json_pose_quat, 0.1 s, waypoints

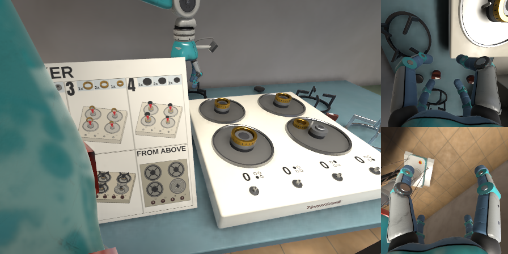R 304 -368 347, 1 1 -100, -49 -87 -1, 126, tips 0 -73 123, 72 0 123, 0 72 123, -72 0 123. L 442 492 121, -1 -1 -100, 25 -97 0, 60, tips 0 37 123, 36 0 123, 0 -36 123, -36 0 123. Base. Head 52 38. Camera 130 68 340, 49 62 -61, 78 -62 0
{"right": {"position": [0.304, -0.368, 0.347], "rotation": [0.004, -0.967, 0.255, -0.004], "gripper": 0.126, "thumb": [0.000, -0.073, 0.123], "index": [0.072, 0.000, 0.123], "middle": [0.000, 0.072, 0.123], "ring": [-0.072, 0.000, 0.123]}, "left": {"position": [0.442, 0.492, 0.121], "rotation": [0.002, 0.992, 0.127, -0.004], "gripper": 0.060, "thumb": [0.000, 0.037, 0.123], "index": [0.036, 0.000, 0.123], "middle": [0.000, -0.036, 0.123], "ring": [-0.036, 0.000, 0.123]}, "base": [0.000, 0.000, 0.000], "head": [0.902, 0.659]}

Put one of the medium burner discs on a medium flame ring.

{"right": {"position": [0.304, -0.367, 0.347]}, "left": {"position": [0.426, 0.538, 0.106], "rotation": [0.001, 0.992, 0.127, -0.004], "thumb": [0.000, 0.036, 0.123], "index": [0.037, 0.000, 0.123], "ring": [-0.037, 0.000, 0.123]}, "head": [0.885, 0.652]}
